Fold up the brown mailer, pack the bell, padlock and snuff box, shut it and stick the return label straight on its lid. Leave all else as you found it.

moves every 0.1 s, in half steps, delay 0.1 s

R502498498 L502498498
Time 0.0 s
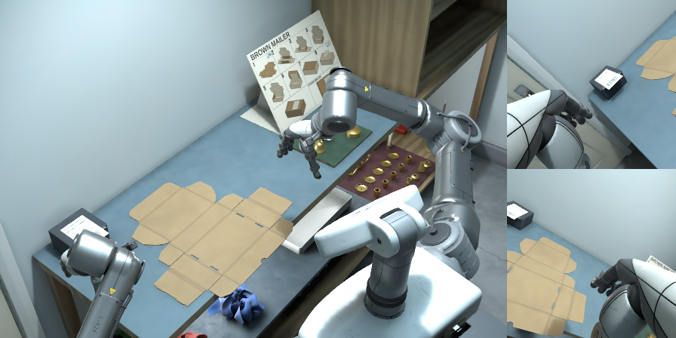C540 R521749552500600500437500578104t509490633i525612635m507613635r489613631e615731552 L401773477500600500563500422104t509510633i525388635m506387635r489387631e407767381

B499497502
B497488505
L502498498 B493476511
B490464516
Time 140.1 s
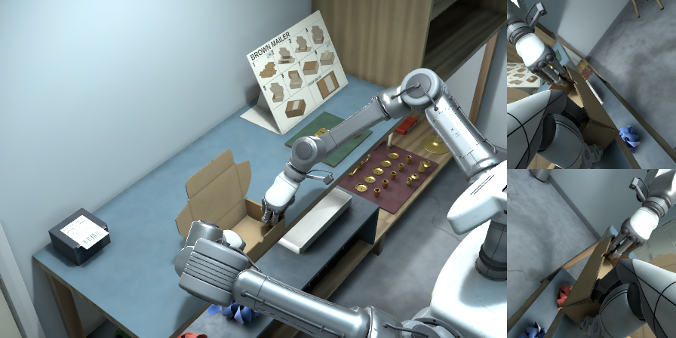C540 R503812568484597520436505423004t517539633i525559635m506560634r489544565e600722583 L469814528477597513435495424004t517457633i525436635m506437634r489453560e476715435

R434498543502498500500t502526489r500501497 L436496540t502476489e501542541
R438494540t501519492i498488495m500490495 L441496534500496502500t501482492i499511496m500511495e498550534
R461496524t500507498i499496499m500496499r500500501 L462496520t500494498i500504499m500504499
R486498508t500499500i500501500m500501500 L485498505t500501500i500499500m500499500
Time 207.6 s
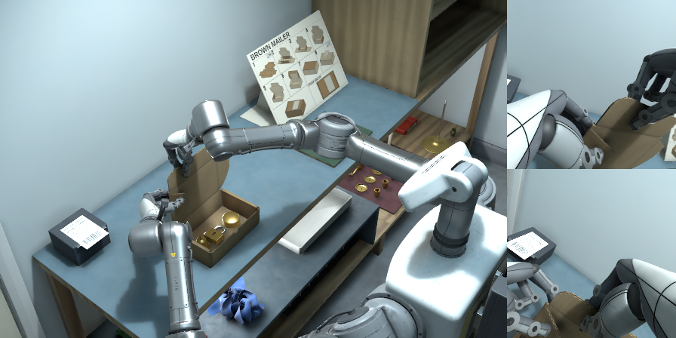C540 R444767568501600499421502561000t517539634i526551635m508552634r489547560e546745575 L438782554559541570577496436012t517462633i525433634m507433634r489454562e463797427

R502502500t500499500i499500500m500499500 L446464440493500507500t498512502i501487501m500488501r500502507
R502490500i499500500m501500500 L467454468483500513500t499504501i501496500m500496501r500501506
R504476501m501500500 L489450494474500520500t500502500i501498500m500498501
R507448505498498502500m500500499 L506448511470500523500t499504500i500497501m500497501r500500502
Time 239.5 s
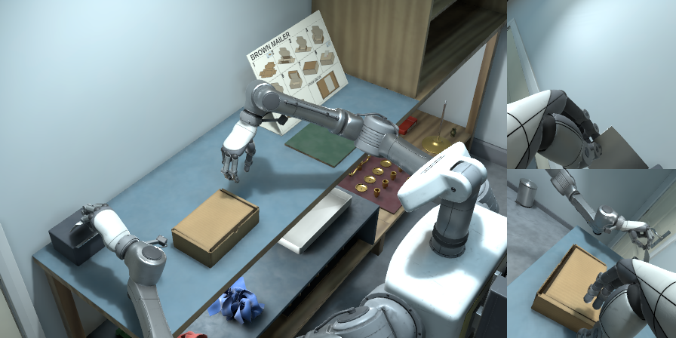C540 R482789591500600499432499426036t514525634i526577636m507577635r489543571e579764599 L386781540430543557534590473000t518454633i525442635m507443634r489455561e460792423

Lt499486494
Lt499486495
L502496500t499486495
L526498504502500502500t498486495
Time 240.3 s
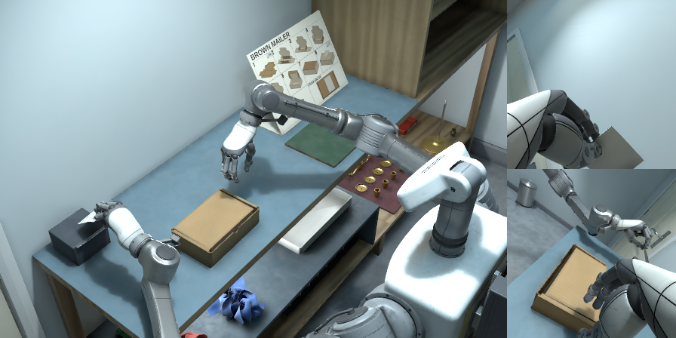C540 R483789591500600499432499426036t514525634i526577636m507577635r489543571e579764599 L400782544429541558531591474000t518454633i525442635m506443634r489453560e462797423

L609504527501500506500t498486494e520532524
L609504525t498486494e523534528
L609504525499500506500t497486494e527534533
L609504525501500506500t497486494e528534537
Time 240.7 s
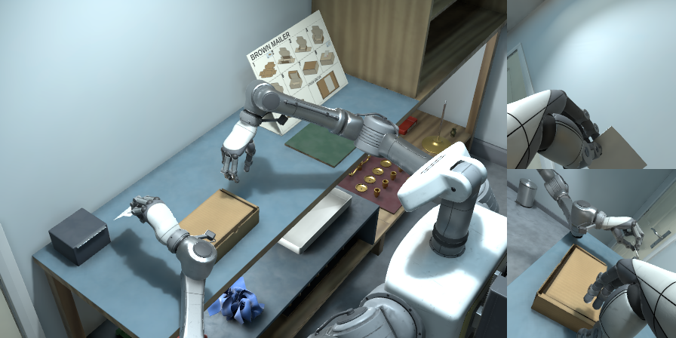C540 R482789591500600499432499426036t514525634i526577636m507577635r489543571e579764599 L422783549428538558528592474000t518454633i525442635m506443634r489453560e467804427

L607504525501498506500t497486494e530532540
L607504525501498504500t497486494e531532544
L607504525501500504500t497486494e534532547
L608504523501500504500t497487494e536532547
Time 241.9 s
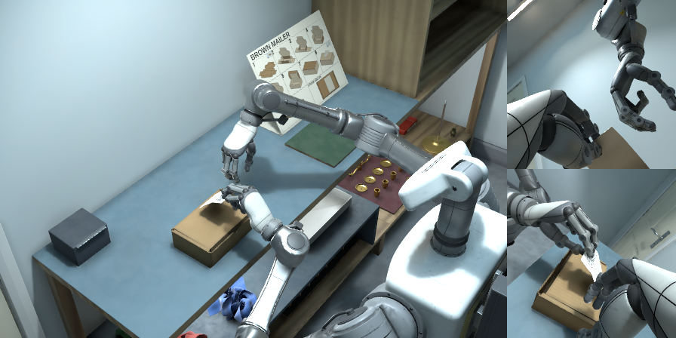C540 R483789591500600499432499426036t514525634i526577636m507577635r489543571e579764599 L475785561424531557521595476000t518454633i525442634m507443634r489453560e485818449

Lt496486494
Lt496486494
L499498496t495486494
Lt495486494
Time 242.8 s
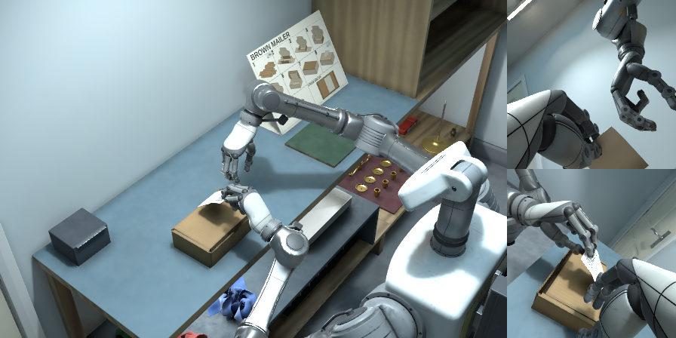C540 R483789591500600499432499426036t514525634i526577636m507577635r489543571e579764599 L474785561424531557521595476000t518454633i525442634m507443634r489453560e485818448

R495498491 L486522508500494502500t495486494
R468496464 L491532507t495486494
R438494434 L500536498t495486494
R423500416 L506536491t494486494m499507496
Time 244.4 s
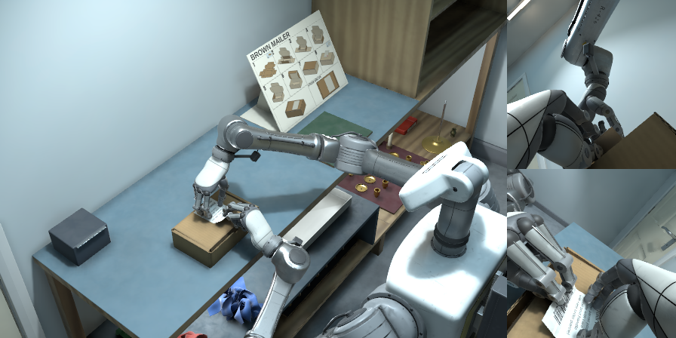C540 R463803570500600499432499426036t514524634i525577635m507576635r489543571e563771587 L474801561423531555521595476000t517457634i525443635m507444634r489453560e489822446

L504476501497502495500t500499500i500499500
Rt500505500i500499500m500498500r500500499 L504476501497502495500m500499500
Rt500507499i500497500m500497500r500500497 L504476503497500495500t501495498
R502518500500500500500t500506499m500498500 L504476501497500493500t501494497i500497500m500497500
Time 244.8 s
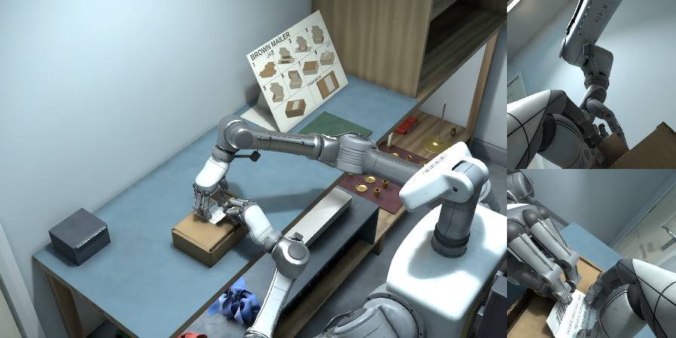C540 R463803570500600500432500426036t514524634i525577635m507576635r489543571e563771587 L474798562424536555524593473006t516466636i525443634m507444634r489453560e489822447

Rt500504499i500498500r500500497 L504480499491500484500t501496497i500493500m500492501r500501502
Ri500499500m500501500r500500497 L507488495484500475500t501497496i500489500m500488501r500502505
Rt500502500r500501498 L510490492479498468500t500500496i500487501m500486501r500503507e516502523
R504518501r500501500 L510492492479498468500t500503497i500487501m500487501r500502507e515498529
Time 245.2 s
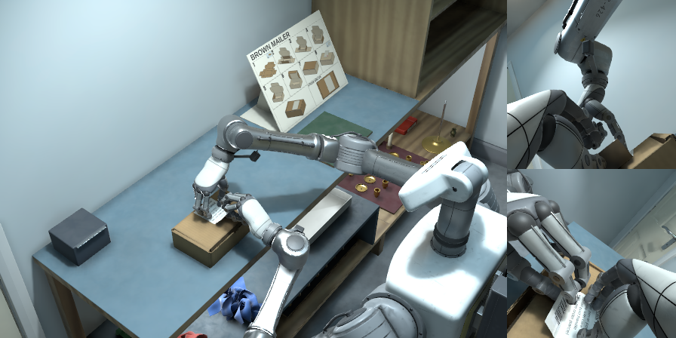C540 R463803570500600500432500426034t514525634i526576635m507575635r489544567e563771587 L475797562430550551536587466022t515473635i525434634m507434634r489455564e491822450

L510492492479498468500t499506498i500488501m500488501r500501505e512496535
Rt500499500r500500502 L509494493479498468500t499505498r500500503e500486536
Ri500501500 L512494492479498468500t499505499r500500502e488474532
Rm500502501r500499502 L516494489483500471500e493478529
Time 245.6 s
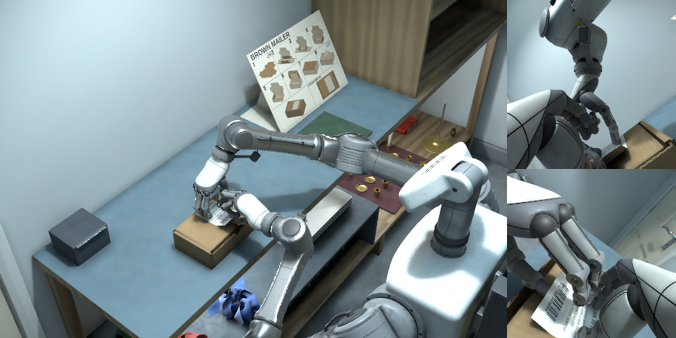C540 R463803570500600500432500426032t515527633i526576635m507575634r489544568e563771587 L475798561443571541555571455041t514478633i525420636m507420636r489457570e491820456

L519494487482500473500
Ri500501501m500502501 L518494489482500475500t499505501
Rt500500501i499500501m500501501r500500499 L514498492482500475500t500501502
L507506495484500475500t500498502
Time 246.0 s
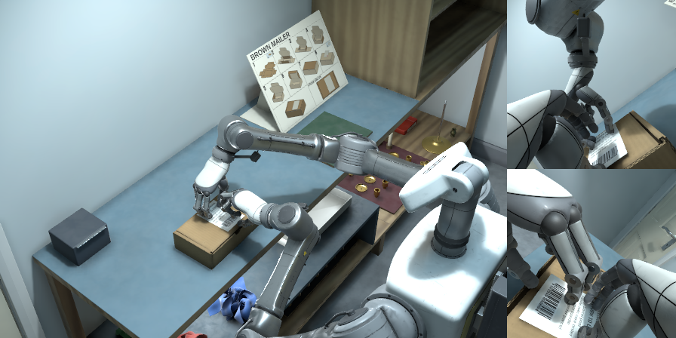C540 R463803570499600500432499426031t515528633i526575635m507575634r489543569e563771587 L479799558457585532566553448046t513482633i525420636m507420636r489457571e493818461

Rr500501498 L501510496486498477500
Rt499499501 L496514497485498481500
Rm500502501 L496518499487500481500t500499500
Rt499498501i500501500r500500501 L496520499489500484500
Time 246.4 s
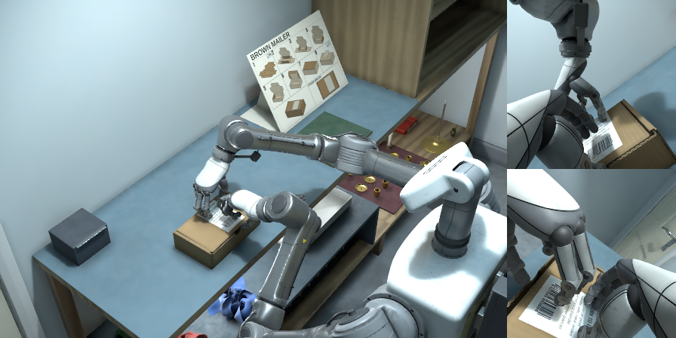C540 R463803570499600500432499426031t515528634i526575635m507575635r489544567e563771587 L480802557471593522574537443043t514479634i525420636m507420636r489457571e495817465

L496526499492500490500
R502516500t499497500r500499502 L498532500e500506490
R502496500 L498522500
R500476502 L498516500
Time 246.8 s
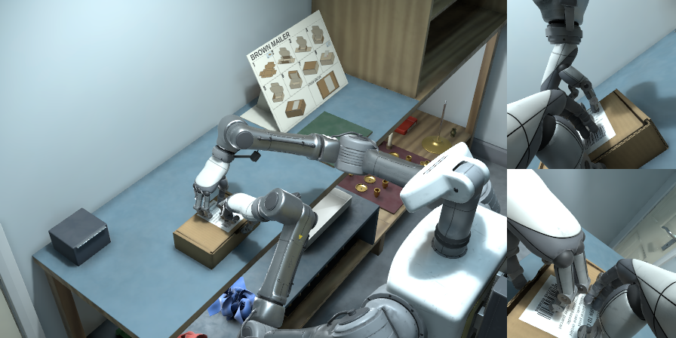C540 R463803570500600500432500426031t515528634i526576635m507575635r489544569e563771587 L480806557476595518576530442044t514479634i525420636m507419635r489457571e496818465

R490470508 L498514500
R483476513t500498500i500501500m500501500r500500502 Li501500500
R479498517
R479516515
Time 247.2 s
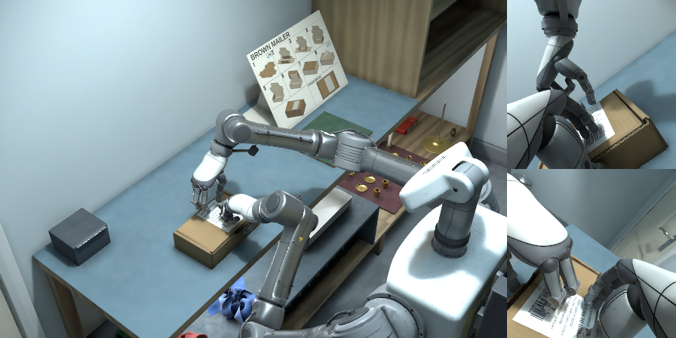C540 R461798572500600500432500426036t514525634i526577635m507577635r489543570e559767586 L480806557475595519575531442044t514479634i525420635m507419635r489457571e495818464

R488528510 Lt500499499
R495532503
R500522500 Lt500498500m499501502
hold
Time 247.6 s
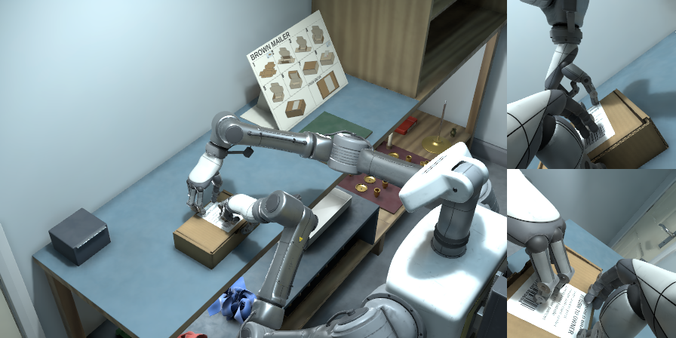C540 R459803573500600500432500426037t514524634i525577635m507577635r489543571e558768584 L480806557475595519575531442044t514479634i526419635m507419635r489457571e495818464

Lt500499500
Rt500501501
Li500501500m500502502
hold
R502508500t500500501i500501501m500502501 L496506499t500503500i499499500m500500502
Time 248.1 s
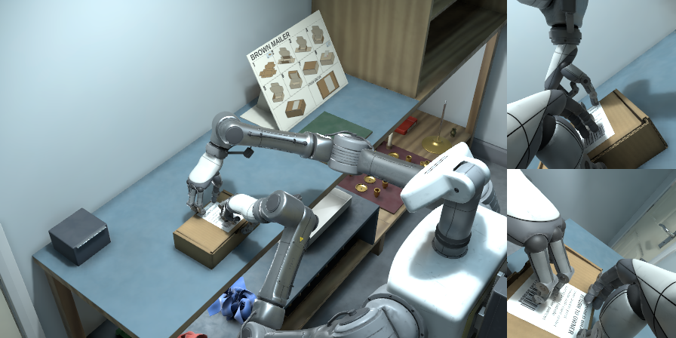C540 R459803574500600500432500426036t514524634i526577635m507577635r489543571e558768584 L480806557475595519575531442043t514479634i526420635m507419635r489457571e495818464

R506478503 L495470491i499498500m500499502e461466505
R515442507498502502500t500498500i500502500m500503500 L492428478i500498500e428434506
R536424516497510504500t499495500i500505500m500505500 L480408452504500503500t499504500i500495500m500495499e427440487
R560432529495518505500t500500499i500499499m500498499 L470414426509500508500t500501500i500499500m500499498e443468464
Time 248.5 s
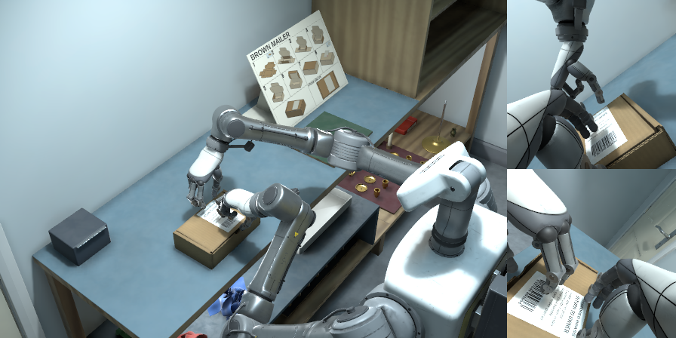C540 R461794576499600500430499428041t514523635i526580636m507580635r489543571e562765588 L477795553475595519575531442049t513482634i526417635m507417637r489457571e485809464

R574448539493524507500t500498500i500501500m500501500 L461430410508500510500t499503500i500496500m500496499e455488445
R578458544492524509500m500499500 L453440409508500512500t500501500i500499500m500499499e458492436
R579464546493524507500t499495500i500505500m500505500 L449444406508500512500t499504500i500495500m500495500e461492430
R577464546493524507500t500499500i500501500m500501500 L455448411506500511500t499507500i500493500m500493500e465492433
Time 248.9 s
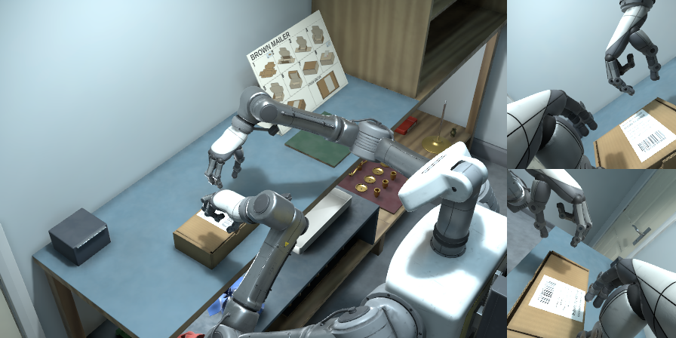C540 R477784585493600496419492441044t514520635i526581636m507581635r489543571e580767598 L468782535468591525572541444055t513484634i525414635m507414635r489457571e476807451

R577462546493524507500t500497500i500503500m500503500 L472466442505498507500t498510500i500490500m500490500
R574464541495522507500t499495500i500505500m500505500e580494528 L490486478t498511500i500490500m500490500
R550478527495514503500t499491500i500509500m500509500 Lt498511500i500490500m500489500
Rt498489499i500510500m500511500 Lt498511500i500489500m500489500
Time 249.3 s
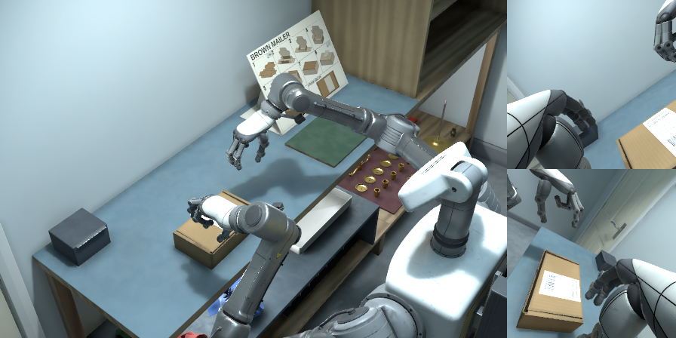C540 R491778593487599494412485455056t513515635i526587636m507587635r489543571e597767604 L464777528465590527571544445080t511497634i526401635m507401635r489457571e473807446

R500500498t498489499i500511500m500511500 Li500492500m500492500
Rt498489500i500511500m500511500
Rt498489500i500511500m500511500 L501498496
Rt499491500i500509500m500509500
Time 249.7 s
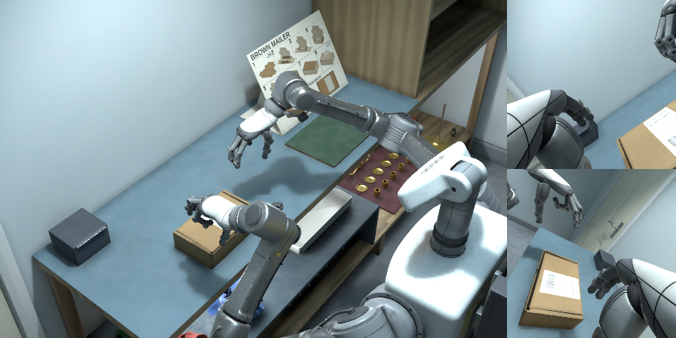C540 R490778593487599493412486455085t510500634i526602636m507602636r489543571e597767604 L464778528465590527571544445096t510505634i526393635m507393635r489457571e473807446

hold
R501498496
hold
L503498496
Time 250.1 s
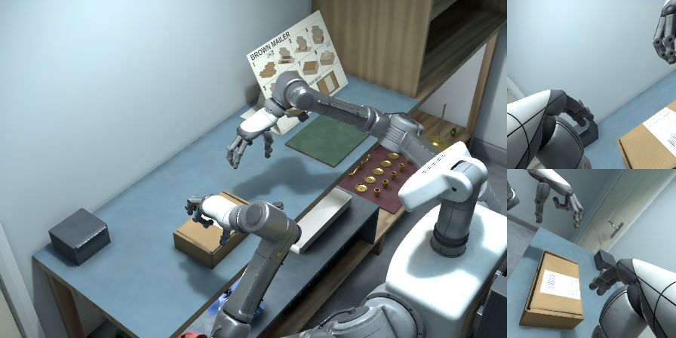C540 R491778593487599493412486455096t510495634i526607636m507607635r489543571e597767604 L464778528465590527571544445096t510505634i526393635m507393635r489457571e473807446

L503498496
hold
hold
hold
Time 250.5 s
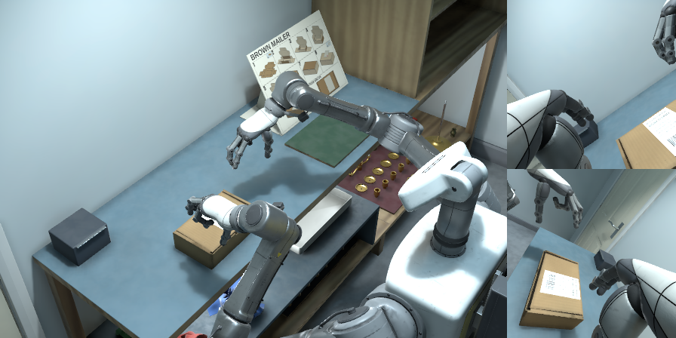C540 R491778593487599493412486455096t510495634i526607636m507607635r489543571e597767604 L464778528465590527571544445096t510505634i526393635m507393635r489457571e473807446

hold
hold
hold
hold
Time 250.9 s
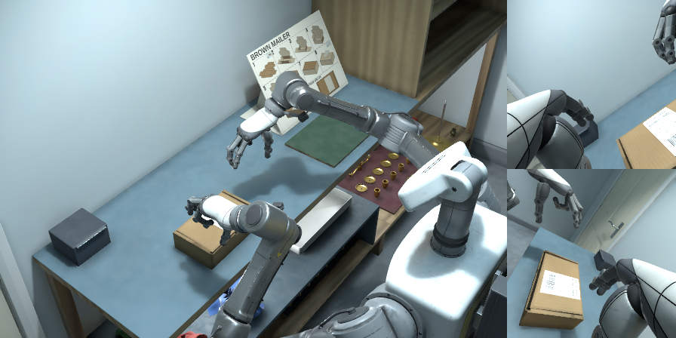C540 R490778593487599493412486455096t510495634i526607636m507607635r489543571e597767604 L464778528465590527571544445096t510505634i526393635m507393635r489457571e473807446

hold
hold
hold
hold
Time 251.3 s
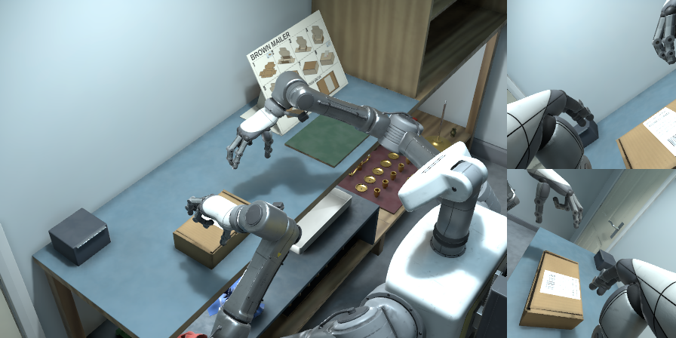C540 R490778593487599493412486455096t510495634i526607636m507607635r489543571e597767604 L464778528465590527571544445096t510505634i526393635m507393635r489457571e473807446

done
